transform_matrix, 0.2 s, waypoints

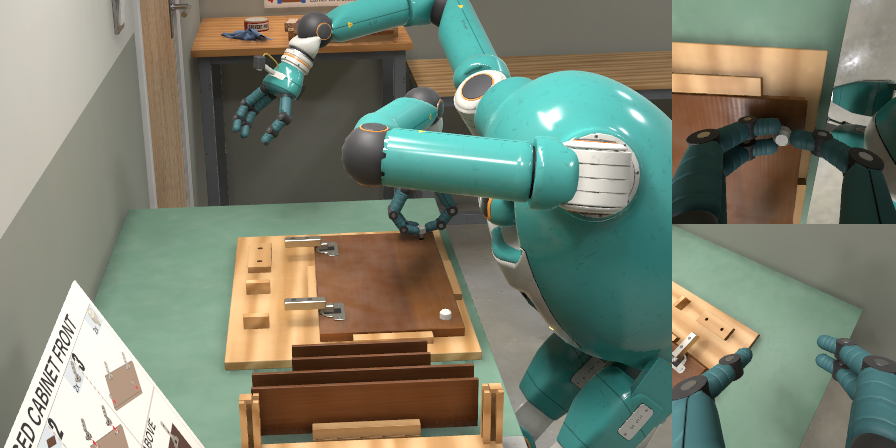R 509 -389 984, 59 28 -76, 43 -90 0, 70, tips 0 -44 144, 12 44 145, -12 43 145. L 243 -148 842, 0 0 -100, -99 16 0, 9, tips 0 14 129, 12 -11 130, -12 -13 130. Base. Camera 756 1678 1585, -18 -92 -36, -98 20 -3
right matrix: 0.686 0.428 0.588 0.509 0.324 -0.904 0.280 -0.389 0.651 -0.002 -0.759 0.984; gripper: 0.070; thumb: 0.000 -0.044 0.144; index: 0.012 0.044 0.145; middle: -0.012 0.043 0.145
left matrix: -0.162 -0.987 0.000 0.243 -0.987 0.162 -0.002 -0.148 0.002 -0.001 -1.000 0.842; gripper: 0.009; thumb: 0.000 0.014 0.129; index: 0.012 -0.011 0.130; middle: -0.012 -0.013 0.130
base: 0.000 0.000 0.000

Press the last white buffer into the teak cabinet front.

right matrix: 0.686 0.428 0.588 0.509 0.324 -0.904 0.281 -0.388 0.652 -0.002 -0.759 0.984; thumb: 0.000 -0.043 0.144; index: 0.012 0.043 0.145; middle: -0.012 0.044 0.145
left matrix: -0.161 -0.987 0.001 0.243 -0.987 0.161 -0.003 -0.146 0.003 -0.001 -1.000 0.838; gripper: 0.000; thumb: 0.000 0.010 0.127; index: 0.012 -0.007 0.129; middle: -0.012 -0.008 0.128
